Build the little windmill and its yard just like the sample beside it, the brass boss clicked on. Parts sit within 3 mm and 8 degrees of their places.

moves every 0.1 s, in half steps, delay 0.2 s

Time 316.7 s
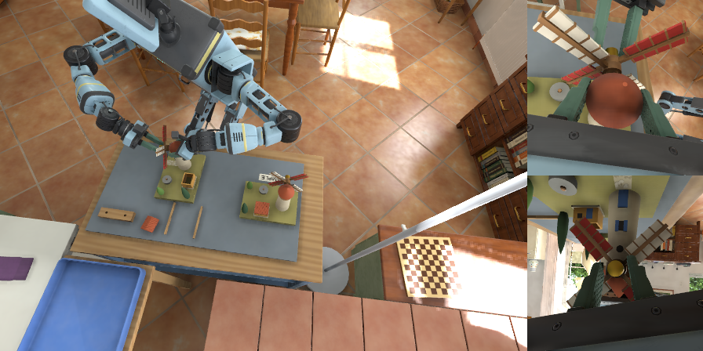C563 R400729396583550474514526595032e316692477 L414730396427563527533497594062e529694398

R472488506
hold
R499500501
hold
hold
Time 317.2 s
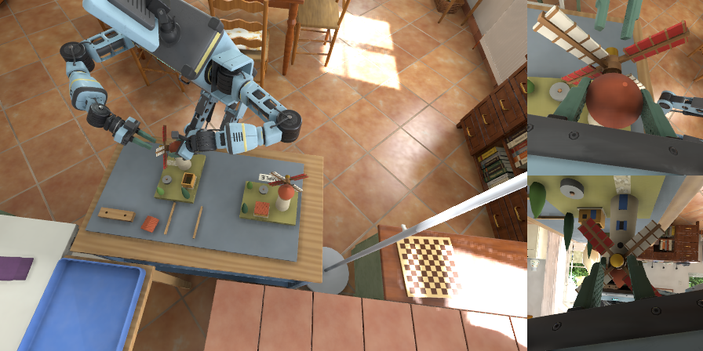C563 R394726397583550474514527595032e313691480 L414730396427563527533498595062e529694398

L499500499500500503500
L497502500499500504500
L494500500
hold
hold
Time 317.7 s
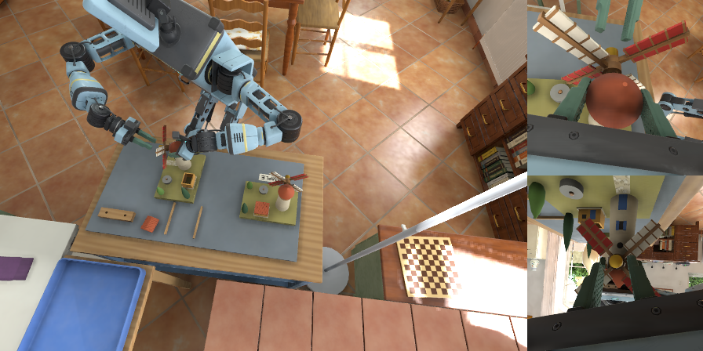C563 R394727397583550474514526595032e313691480 L414730395426562527533498595062e530694398

hold
L497500500
L500500500
L500500500501500501500
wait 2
L500500500500500500522
hold
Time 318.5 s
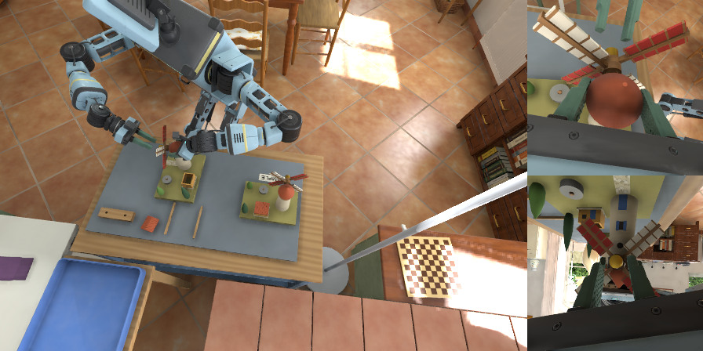C563 R394727397583550474514526595032e313691480 L414730395426561527533498594062e530694398

hold
hold
R497498500 L503498500
R479492505 L515482496
R461482509 L531462491
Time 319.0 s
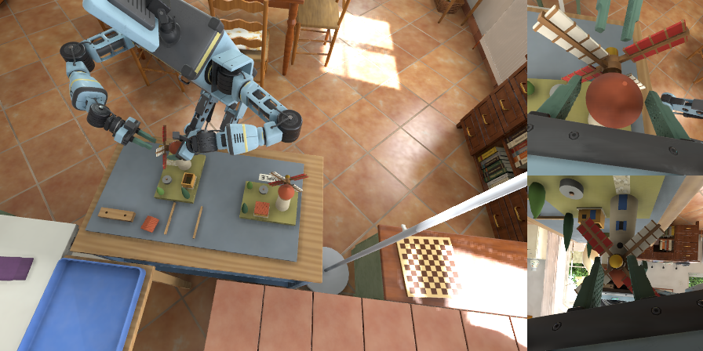C563 R394727397583550474514526595032e313691480 L414730395426561527533498594084e530694398

R453466511 L544444487
R456452511 L551432485
R463448509 L548426485
R472452506 L539424488
R486470503 L532430490
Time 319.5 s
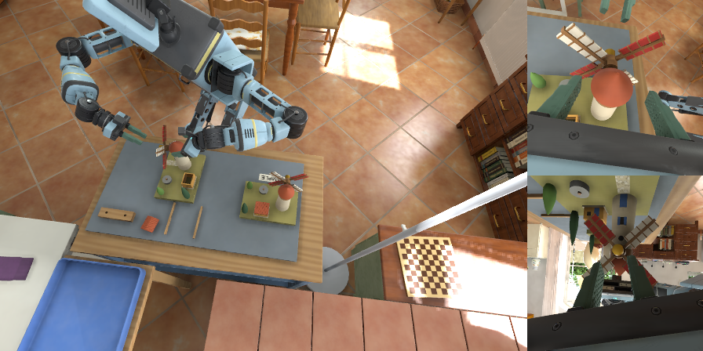C563 R384718400583550474514527595032e308687486 L424716392426561527532498595084e537695405

L524444493
L514466494
hold
hold
hold
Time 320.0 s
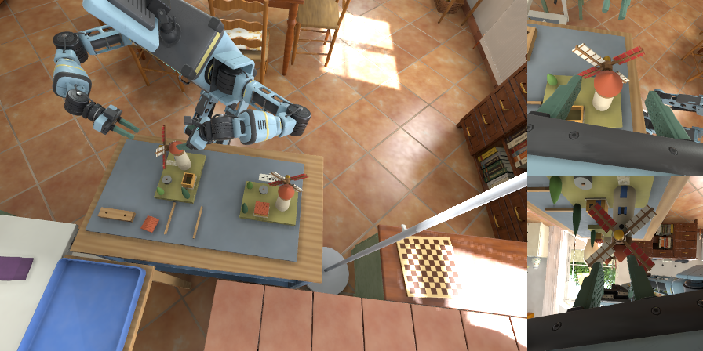C563 R381713400583550474514526595032e308685487 L431702390426561527532498595084e537695406

hold
B501501500
B507504501
R499500499 B517508503
B522510504
L498504493500500500500 B517507503
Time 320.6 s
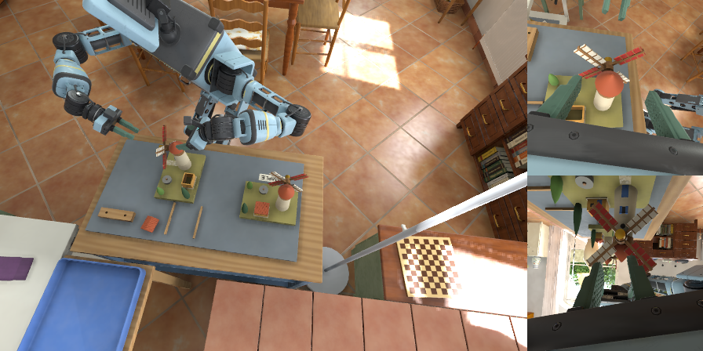C563 R381712396583550474514527595032e307685483 L431702386426561526532498595084e537695403

hold
R503496511500500500500
hold
hold
hold
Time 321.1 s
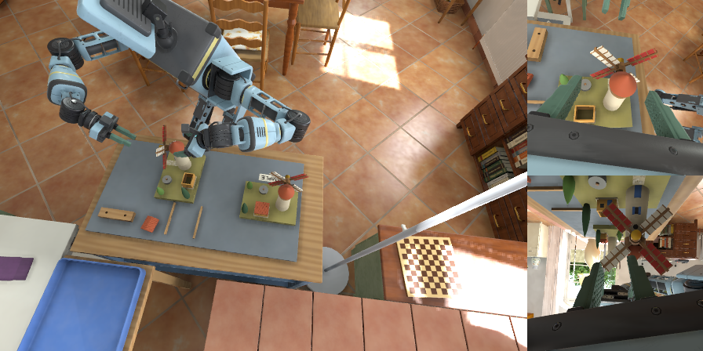C563 R380713393583550475513526596032e306685478 L430702383425561526532499595084e536695399

R499500499
L500498503
hold
hold
L488516480500500500494
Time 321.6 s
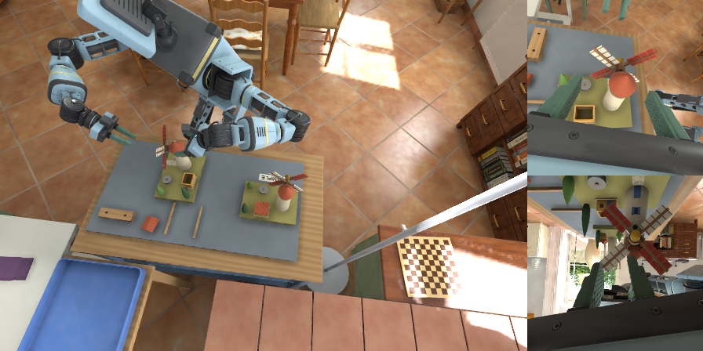C563 R380713392583550475513526596032e306685478 L430702382425561526532498595084e536695399

L477534461
L468546444
L464554434500502500500
L461560428499502499500
L459560427
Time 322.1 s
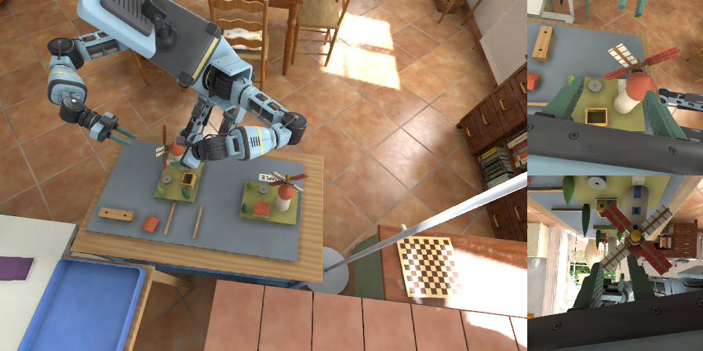C563 R380713392583550475513526596032e306685478 L422713369426561527533498594078e530693393

L458562426
L458562426497502500500
L458562426e437496453
L458562426
L458560426499500499500
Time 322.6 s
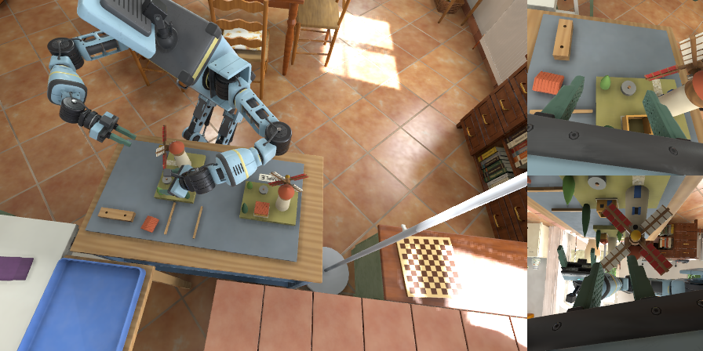C563 R380713392583550475513526596032e306685478 L412728350427562528535499594078e515692380

L458560426499502499500
L458560428
L459560433
L461556443497500500500
L464552454
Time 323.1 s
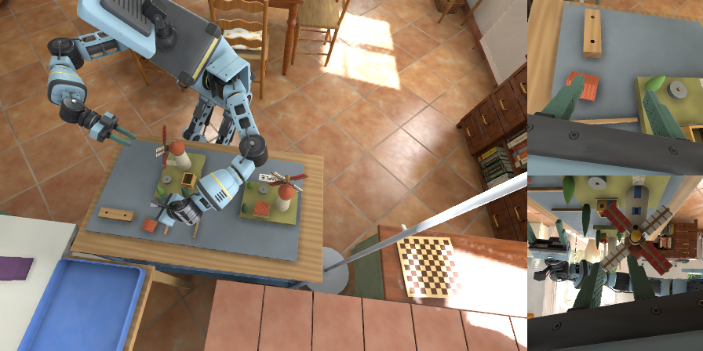C563 R380713392583550475513526596032e306685478 L399747329427563528536499593078e493697370

L468546472
L474540489500500500500
L486522497
L496506499
hold
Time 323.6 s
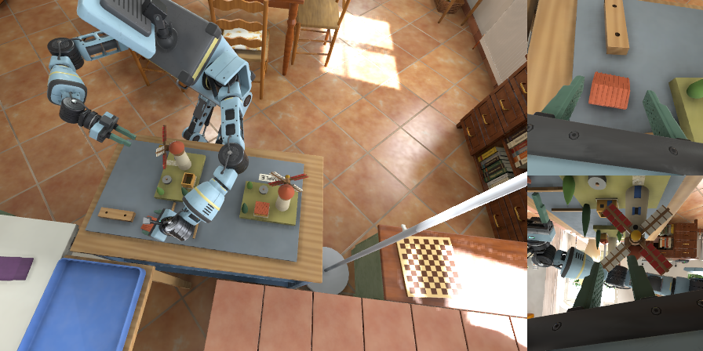C563 R380713392583550475513526596032e306685478 L392756324428563529537500593078e478704368

hold
L492512503500498500500
L482524505
L477528506499498499500
L482524505499496499500
L486522506
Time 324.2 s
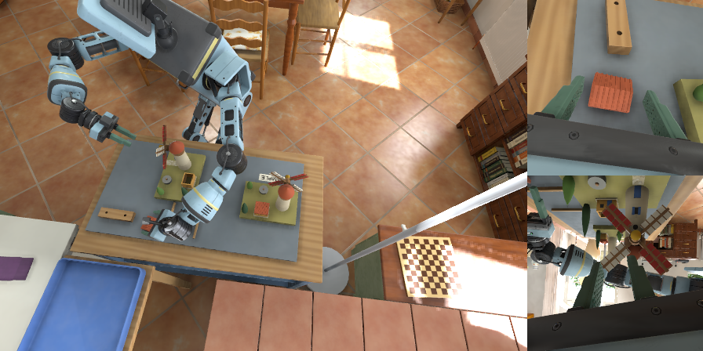C563 R380713392583550475513526596032e306685478 L390760324427563528536500593078e476706368

L490518504
L494508500
hold
hold
L500500500500500500460
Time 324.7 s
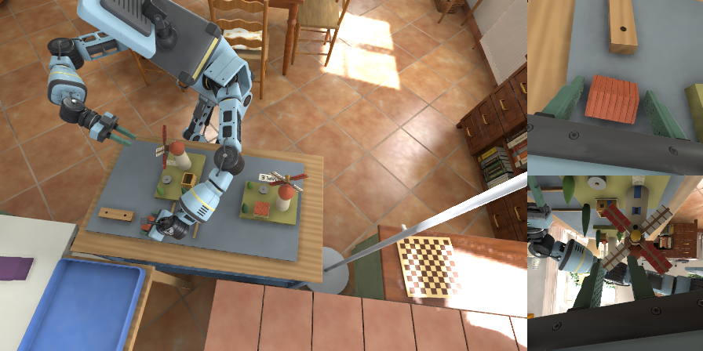C563 R380713392583550475513526596032e306685478 L387764325427563526534500594078e475708368

L500500500500500500460
L500500500500500500460
L500500500500500500460
L500500500500500500490
L500500500500500500490
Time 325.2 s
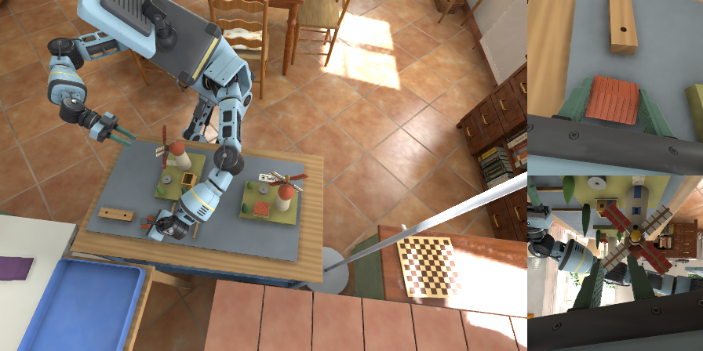C563 R380713392583550475513526596032e306685478 L387764325427563526534500594057e475708368

L500496500500500500490
L500478500e503480497
L501456501
L504434504
L507420507501498499500
L510406507
